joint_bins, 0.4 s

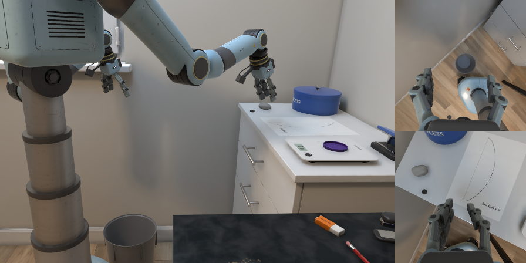R joints 43 3 65 -2 -79 17, 693 -285 921, 45 -9 -89, -30 -95 -6, 33. L joints 1 0 123 -1 -106 0, 405 241 885, 30 1 -95, 0 -100 -1, 104. Torso joints 496. Camera -352 -830 1181, 72 61 -33, 65 -76 3

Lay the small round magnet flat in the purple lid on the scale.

166 110 51 118 171 128 80 128 128 128 128 128 128 255 128
